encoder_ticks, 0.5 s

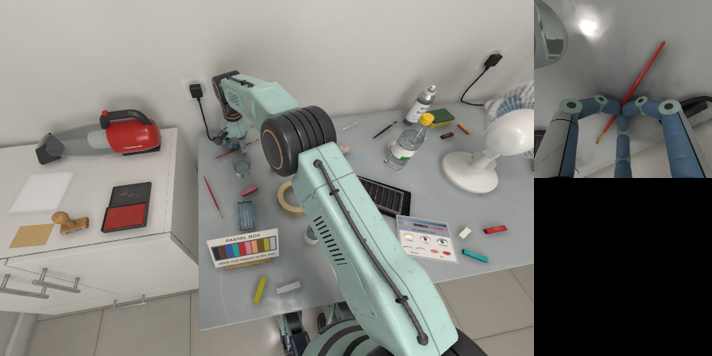R joints -17 57 44 -4 68 -2, 625 204 0, -1 0 -100, 94 35 -1, 3, tips 0 -12 133, 6 4 133, -7 4 133. Torso joints 147. Base. Head -10 56. Camera 53 197 635, 55 -10 -83, -18 -98 0
1850,2698,2552,2008,2825,2023,3,0,-12,133,6,4,133,-7,4,133,147,0,0,2048,1933,2686

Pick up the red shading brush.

1855,2687,2557,2027,2829,2054,0,0,-9,130,2,1,129,-3,2,129,147,0,0,2048,1933,2685
